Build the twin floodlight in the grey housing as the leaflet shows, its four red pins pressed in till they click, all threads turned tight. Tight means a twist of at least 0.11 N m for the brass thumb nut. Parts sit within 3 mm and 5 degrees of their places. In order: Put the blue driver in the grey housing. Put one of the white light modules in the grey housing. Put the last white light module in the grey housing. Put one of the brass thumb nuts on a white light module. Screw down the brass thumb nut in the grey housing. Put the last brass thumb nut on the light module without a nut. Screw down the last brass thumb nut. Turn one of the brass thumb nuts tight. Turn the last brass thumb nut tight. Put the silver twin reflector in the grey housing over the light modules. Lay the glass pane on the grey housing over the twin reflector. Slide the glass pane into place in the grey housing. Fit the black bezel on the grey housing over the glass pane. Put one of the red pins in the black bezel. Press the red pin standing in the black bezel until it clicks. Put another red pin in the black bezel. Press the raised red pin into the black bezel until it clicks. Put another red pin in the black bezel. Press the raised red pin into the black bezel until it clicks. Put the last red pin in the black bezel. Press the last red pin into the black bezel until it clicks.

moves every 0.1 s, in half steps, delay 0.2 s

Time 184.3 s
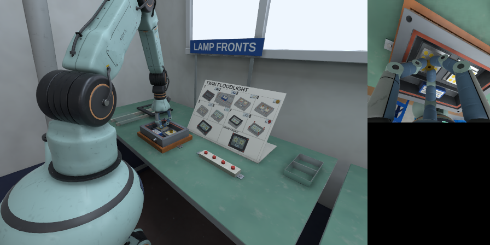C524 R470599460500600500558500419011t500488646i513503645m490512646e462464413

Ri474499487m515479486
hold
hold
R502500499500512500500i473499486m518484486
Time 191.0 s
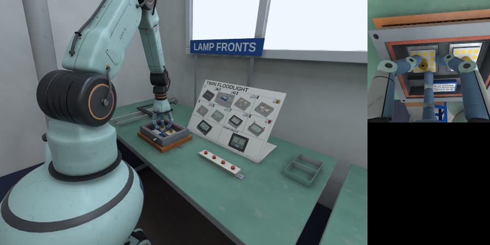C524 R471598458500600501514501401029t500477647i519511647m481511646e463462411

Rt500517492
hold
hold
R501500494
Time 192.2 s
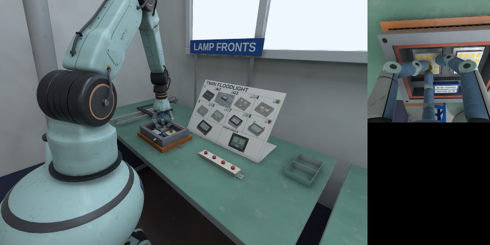C524 R471598461500600501520500402019t500492640i519511647m481511646e462463412

R498506497499396498500t500491505i495498500m504498500
R498506497498434501500t500489506
R498506497498474501500i495498500m504498500
Rt500492504i495497500m504498500
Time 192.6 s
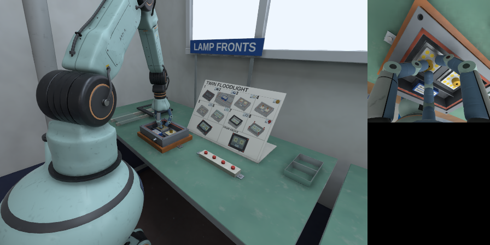C524 R470598460500600500581500441018t500488643i516510647m483510646e462463412

Ri496497500m504498500
Ri495497500m504497500
Rt500502499i497498498m502498498
R498502501t500510496i488493492m511493493
Rt500517492i478488485m521488486
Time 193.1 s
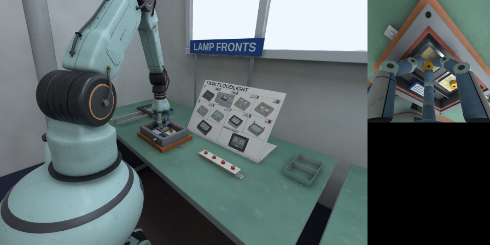C524 R470598460500600500583500444018t500480647i513508647m486508647e462463412

Rt500520489i472484479m527485480
hold
Rt500517490
R498500501500508500500
R498500501500546500500
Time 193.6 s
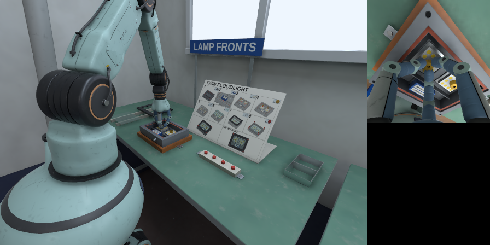C524 R470599460500600500583500444011t500486644i512506646m488507645e462464413

R498498501500586500500
R498498501501604502500i471487479m524483481
R498500501501600502500i470490480m522480481
R498498501500564500500i469494480m520477481
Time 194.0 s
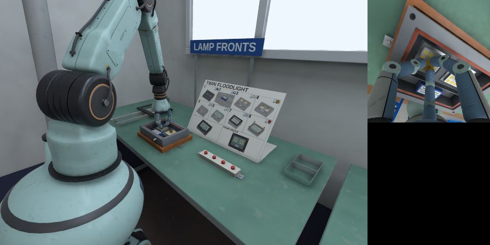C524 R470599460500600500552500415011t500486644i513502645m491511645e462464413

R498498501500524500500i469497481m519476482
Ri469499481m519475481
Ri469500482m518474481
hold
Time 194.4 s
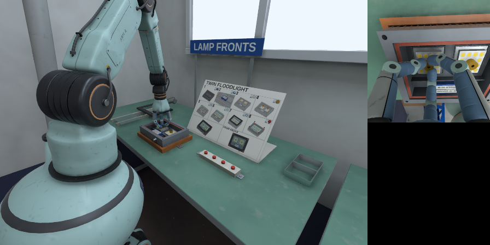C524 R470599460500600500517500401011t500487644i513499645m492512645e462464413

Ri469499481m518473481
Rt500514492i473495483m520479483
Rt500506497i488500495m508491495
Rt500499500i501500500m500501500
Rt500497500i502502500m498501500
Rt500496500i502502500m496501500
hold
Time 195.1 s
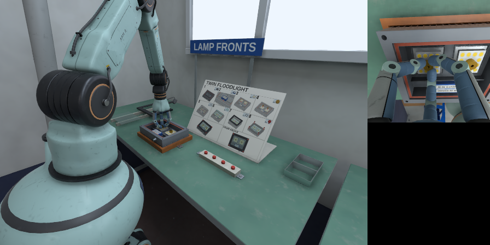C524 R470598460500600500517500401014t500485644i514500646m491513646e462463413

Rt500500499
Rt500502500i500501499
Ri500501499
R500500500500488500500
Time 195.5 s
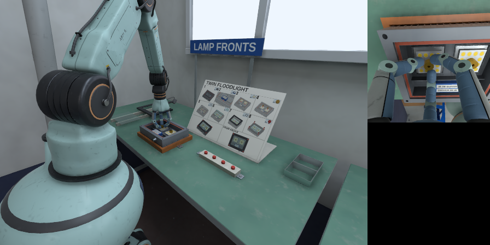C524 R470598460500600500517500401019t500483644i516502645m488514645e462463413

R500500500500470500500
R500498500500462500500
R500498500500462500500t500499502i497505502m498495501
R500500500500474500500t500500502i496504502m500494501
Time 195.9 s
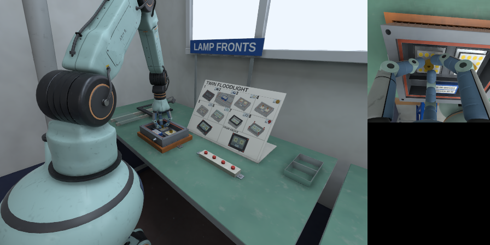C524 R470598460500600500534500406019t500484644i516503645m487514645e462463412

Rt500501502i495502501
R500500500500498500500t500504501i497500500m503496500
Rt500505500i500501500m500499500
Rt500502499i496499498m503498498
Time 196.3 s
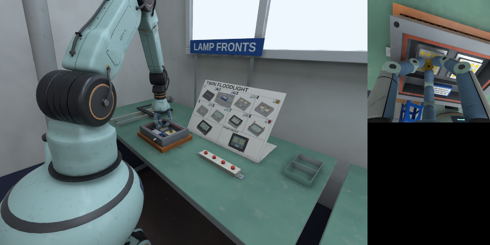C524 R470598460500600500545500411016t500484647i514507647m486509647e462463412

Rt500510495i485492492m513492493
Rt500516491i477487485m521487486
Rt500517490i476487484m523487485
R500500500t500517490
hold
R500500500500510500500
R500500500500522500500
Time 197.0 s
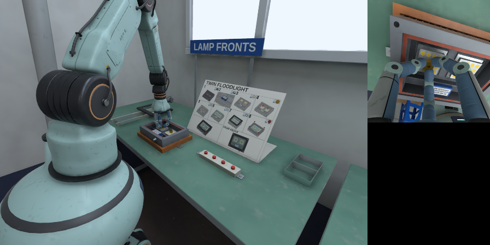C524 R470598460500600500545500411011t500487646i512506646m488508646e462463413

R500500500500530500500
R500500500500530500500
R500500500500520500500t500517490i474489483m520485485
hold
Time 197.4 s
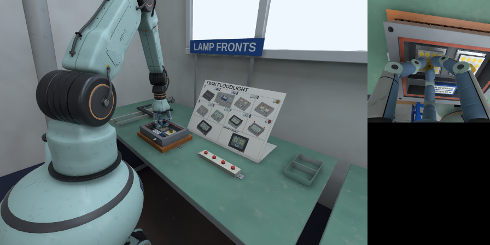C524 R470598460500600500527500404012t500487646i514504646m490509646e462463413

Rt500518490i473490483m520483484
Rt500519489i471490481m521481483
Rt500516491i476490485m519485486
Rt500507497i489496495m508493495
Rt500499500i501500500m499500500
Rt500497500i502502500m498501500
Rt500496500i504502500m496502500
Rt500494500i505505500m493502500
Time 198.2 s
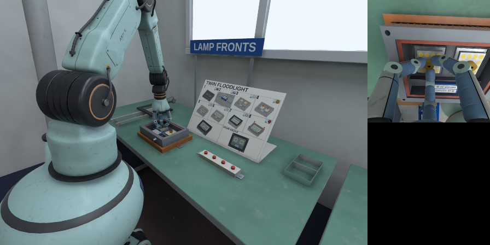C524 R470598460500600500524500403015t500485646i515504647m489510646e462463412

Ri505506500
Ri504507500m496500500
R500500500500498500500i502504500
R500500500500464500500i499501500m499499500
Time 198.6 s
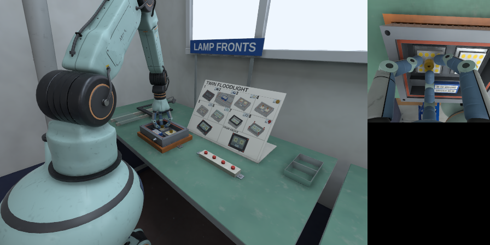C524 R470598460500600500524500403028t500479646i520510646m482512646e462463413

R500500500500422500500
R500500500500400500500
R500500500502394499500i499499500
R500498500502394499500
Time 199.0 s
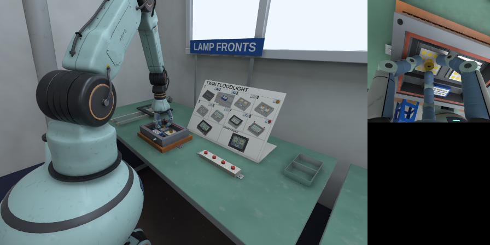C524 R470598460500600500559500419028t500478646i520512646m482511646e462463413

R500498500499398498500
R500500500499430498500
R500502500500470500500
hold
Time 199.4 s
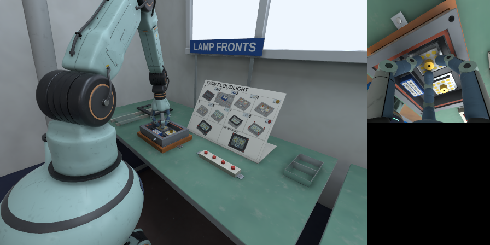C524 R470598460500600500599500485027t500478646i519511646m481511646e461463412

Rt500503500i498499500m502499500
Rt500505500i496498500m503498500
hold
Rt500505500i496498500m503498500
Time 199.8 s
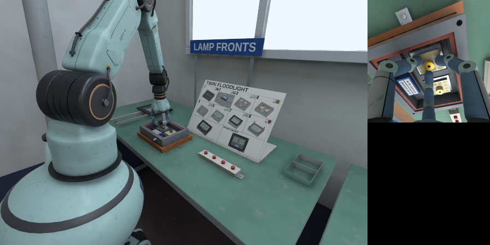C524 R470598460500600500599500487024t500481646i517510646m483510646e462463412

Rt500505500i496498500m503498500
Rt500505500i496498500m503498500
Rt500499500i501500500m504498500
Rt500503499i497498499m502499499
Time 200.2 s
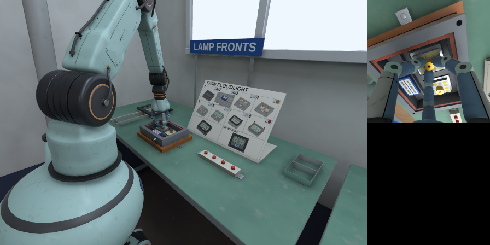C524 R469598460500600500599500487016t500485647i514508647m486508647e462463412

Rt500509496i489493494m510494495
Rt500513494i484491491m513492492
Ri486492492
Ri486492492m513492492
R501498502500504500500
R501498502500538500500t500512494i485492491m513492492
R500500500500580500500m514492492
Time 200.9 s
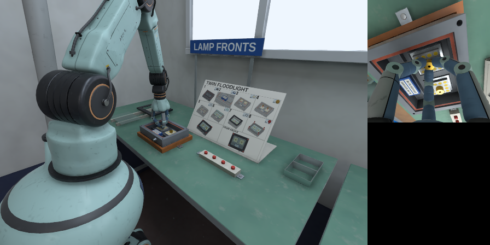C524 R470598460500600500599500487012t500487646i513507646m487507646e462463413

R500500500500604500500t500513493i483492490m515491491
R502498499501610502500t500514492i481493489m515488490
R502498499501610502500i480495489m513486490
R502498499498608501500t500515492i478497489m512483489
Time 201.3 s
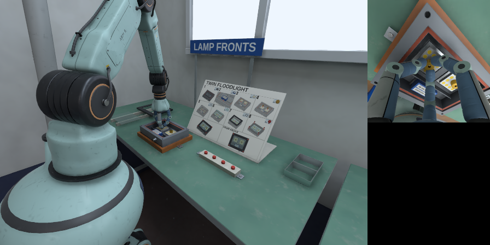C524 R470598460500600500567500426012t500487646i514503646m491511645e462463412

R499498498498574501500i479499490m512480489
R499498498500530500500i479502491m510477489
Ri479505491m509475488
Ri480507492m509474488
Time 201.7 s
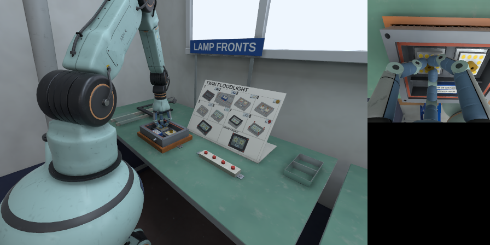C524 R470598461500600500520500402011t500488646i511499644m492514645e462464413

Rt500513493i485502493m511479489
Rt500505498i494500498m506493497
Rt500499500i501500500m502502500
Rt500497500i502502500m499503500
Rt500496500i503503500m497503500
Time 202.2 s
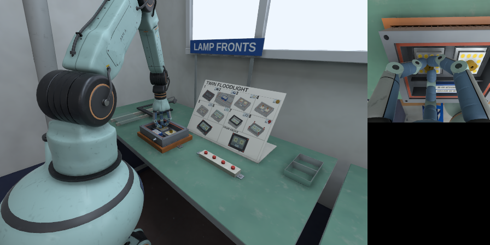C524 R470598461500600500519500402012t500487646i512498644m490514646e462463412

Rt500494500i505507501m493500500
R499500498i505511502m494497501
Ri503511502m495496501
Ri501506501m497497500
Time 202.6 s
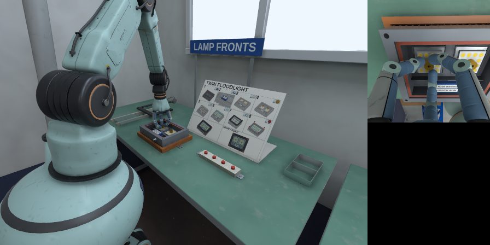C524 R470598460500600500520500402020t500483646i516501645m488516646e462463412

R500494500500488500500m498498500
R500488500500472500500
R500484500500464500500
R500484500500462500500t500503500i497499500m503498500
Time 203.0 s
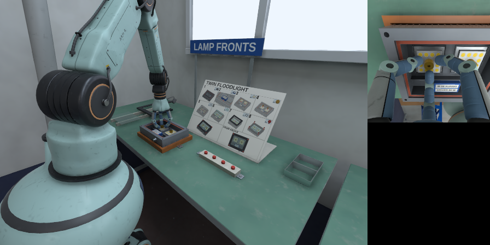C524 R470597460500600500526500403026t500480647i519510646m482511647e461462412

R500488500499450498500t500505500i496498500m504497500
R500496500499436498500t500505500m504497500
R500500500500428500500t500505500i496498500m504497500
R500500500500428500500t500505500i496498500m504497500
